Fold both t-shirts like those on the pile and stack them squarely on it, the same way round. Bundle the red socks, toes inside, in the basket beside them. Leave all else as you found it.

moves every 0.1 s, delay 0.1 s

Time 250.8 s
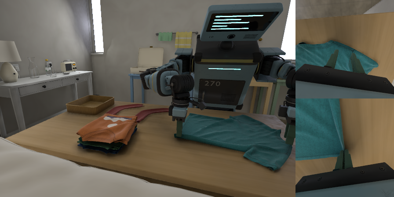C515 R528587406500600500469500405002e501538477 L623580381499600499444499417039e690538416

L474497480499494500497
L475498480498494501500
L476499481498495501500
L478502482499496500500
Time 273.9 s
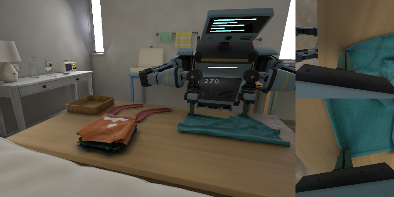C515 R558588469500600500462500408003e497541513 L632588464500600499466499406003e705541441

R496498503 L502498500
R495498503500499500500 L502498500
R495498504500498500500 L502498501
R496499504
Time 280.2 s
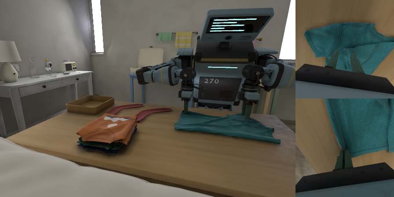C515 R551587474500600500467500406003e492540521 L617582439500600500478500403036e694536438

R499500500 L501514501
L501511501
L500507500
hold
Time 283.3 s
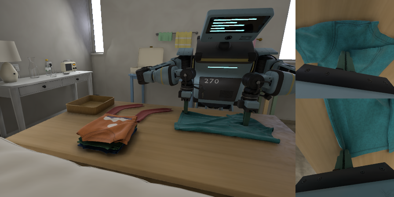C515 R551587474500600500467500406003e492540521 L617589436500600499478499403003e694539438

hold
L500501499
hold
hold
hold
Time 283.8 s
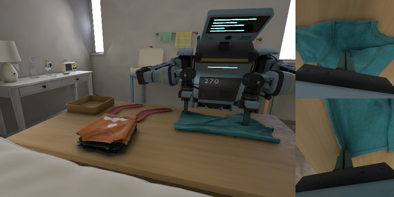C515 R551587474500600500467500406003e492540521 L617589435500600499478499403003e693539438

L500496499
L499491497499501500500
L498485495499502501500
L498481493498503501500
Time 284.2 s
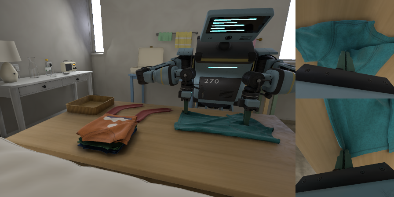C515 R551587474500600500467500406003e492540521 L617587434500600499477499403003e693538438

L498479491498503500500
L497479490498503500500
L496480490498502501500
L496482490497502501500
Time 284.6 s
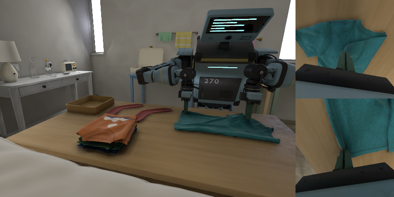C515 R551587474500600500467500406003e492540521 L615577430498600496472495404003e692532437

L496481487496502501500
L496481486496502501500
L495481485497502501500
L495482484497502501500
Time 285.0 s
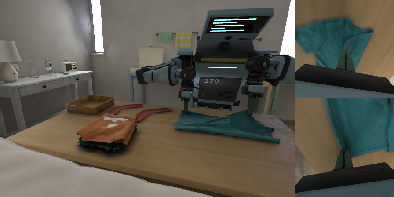C515 R551587474500600500467500406003e492540521 L614570425497600491470490405003e691529436

L494484483496502501500
L494487482496502501500
L494490482497502501500e493489499
L494492482497502501500
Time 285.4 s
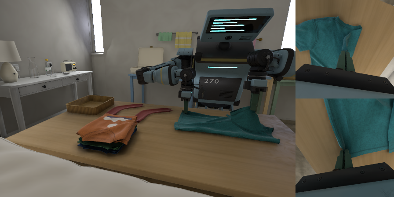C515 R551587474500600500467500406003e492540521 L611563416495599486467485407003e688524436

L494494481497501501500
L494495481497500500500
L493496480498500500500
L493497480498500501500
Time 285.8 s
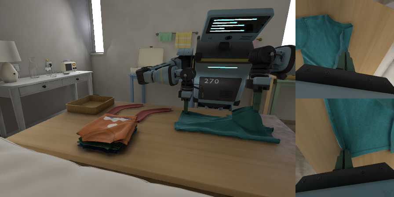C515 R551587474500600500467500406003e492540521 L608560409494598482466481408003e685522436

L493497479498500501500
L494497478498500501500
L493497478498500501500
L492498478
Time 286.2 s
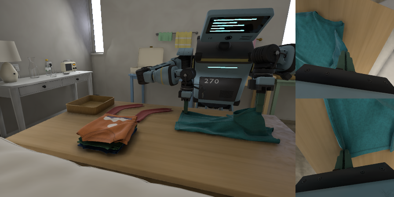C515 R551587474500600500467500406003e492540521 L605559399493598480466479408003e680521436

L493498480498500500500
L495499483498500500500
L496500488
L497500491499500501500
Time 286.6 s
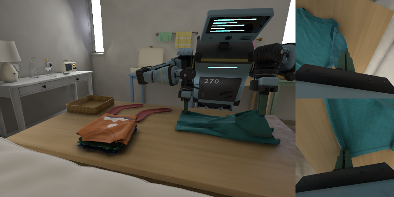C515 R551587474500600500467500406003e492540521 L602558391493597478466477409003e674520437

hold
hold
L500500500
hold
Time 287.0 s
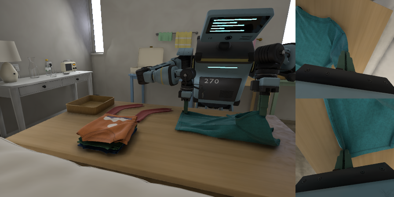C515 R551587474500600500467500406003e492540521 L602558390492597477466476409003e673520437

hold
hold
hold
hold
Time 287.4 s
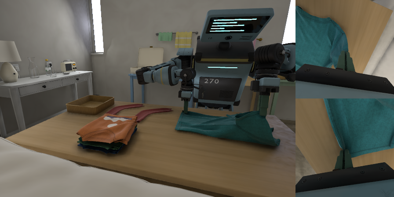C515 R551587474500600500467500406003e492540521 L602558390492597477466476409003e673520437

hold
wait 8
L501501504
L503501508499500500500
L505502513498500500500
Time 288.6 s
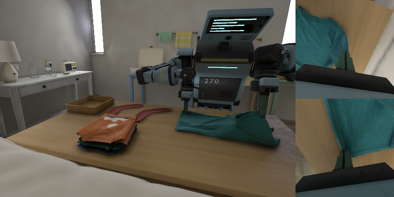C515 R551587474500600500467500406003e492540521 L603559391492597477466476409003e675520436

L505503516e517501500
L505505518498500501500
L506505518
L506506518499500500500
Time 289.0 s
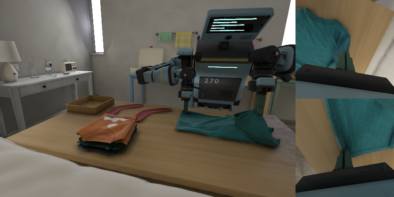C515 R551587474500600500467500406003e492540521 L605560398491596474467472410003e680521436

L506506518498500500500
L506507518497500501500
L506507517497500501500
L506508517497500501500
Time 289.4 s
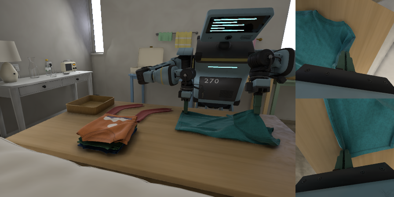C515 R551587474500600500467500406003e492540521 L607563406490595470467469411003e686523436

L505509517496500501500
L505509517496500501500
L505510517496500501500
L506512515496500501500e510504501
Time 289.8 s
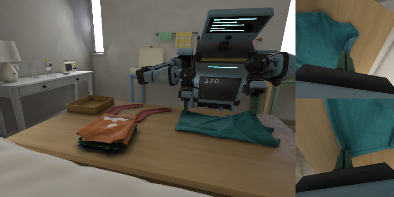C515 R551587474500600500467500406003e492540521 L610567413489593465468463413003e691526436

L505512514496500501500
L504513513495500502500
L504515512495500502500
L504516511495500502500
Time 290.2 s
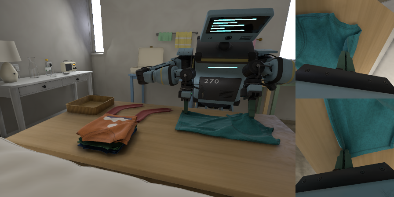C515 R551587474500600500467500406003e492540521 L612573420486589458468455416003e696530437

L503517510495500501500
L502518508495500501500
L502519506496500501500
L501517503497500502500
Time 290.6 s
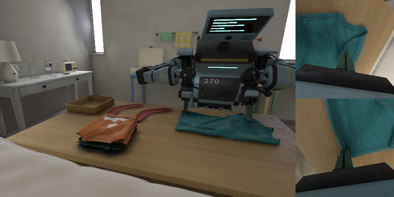C515 R551587474500600500467500406003e492540521 L613580424484586452469449419003e697534438

L500515502497500501500
L500510501497500501500
L500507501
hold
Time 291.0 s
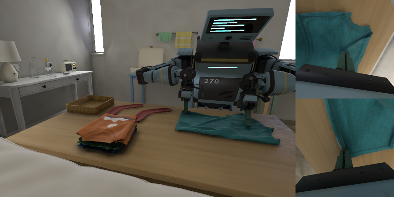C515 R551587474500600500467500406003e492540521 L613586424483584448470446422003e698538439

L500501500
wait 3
L503499500
L507499500
L508499499
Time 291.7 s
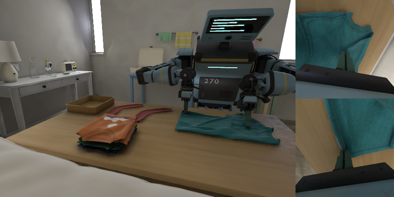C515 R551587474500600500467500406003e492540521 L614586425483584448470446422003e698538439

L508499499500499500500
L507499500
L507499500e506495501
hold
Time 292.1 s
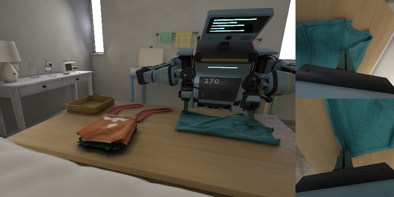C515 R551587474500600500467500406003e492540521 L617586424483584448471446421003e702538439

hold
L500501501
hold
hold
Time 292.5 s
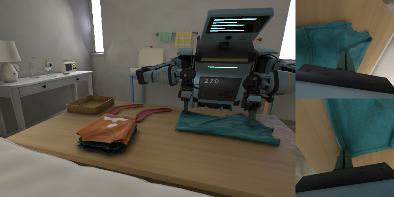C515 R551587474500600500467500406003e492540521 L618586424483584448471446421003e703537440

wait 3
L501498503502500499511
L502496506504501498518
L502497507505501498500
L502499508506500498503
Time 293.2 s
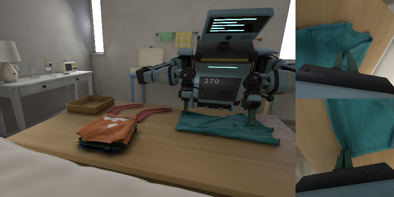C515 R551587474500600500467500406003e492540521 L619585426484586452469449420021e703536439

L502501508507500498500
L502502508507500498504
L502503508506500498500
L502502509506500498500
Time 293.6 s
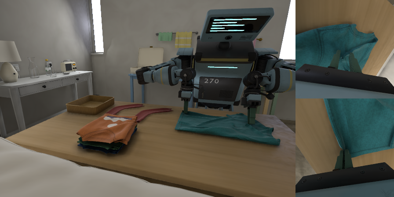C515 R551587474500600500467500406003e492540521 L620585429487590459468457415028e702536439

L502501508507500498500
L503501508507500498500
L503500508507500498500
L502499508506500498503
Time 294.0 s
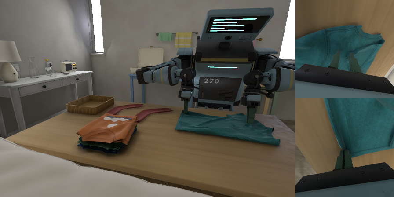C515 R551587474500600500467500406003e492540521 L620586433490594468467467412028e702536439

L502498507506500498500
L502497507507500498500
L502497508507500498500
L502497508506500498500
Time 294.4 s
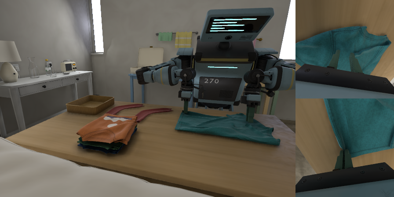C515 R551587474500600500467500406003e492540521 L622585436493597478466477409031e702535439

hold
L500499501501500499500
hold
hold
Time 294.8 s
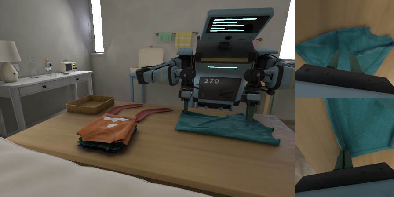C515 R551587474500600500467500406003e492540521 L622584438495598483466482408031e701535439

L502497504501500500500
L503494508502500500500
L505490514503500499500
L506487518504500498500
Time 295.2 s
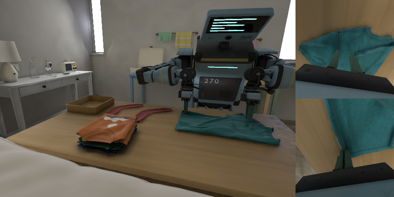C515 R551587474500600500467500406003e492540521 L623583440495599485466484407031e701535439

L506488520504500499500e500492499
L506491521504500499503
L506494522505500498500
L506496522505500498500
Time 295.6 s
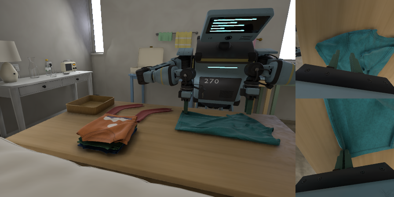C515 R551587474500600500467500406003e492540521 L625578449497600491466490407034e702532438

L506499522
L507501522502500500500
L507503522502500500500
L506504522502500499500
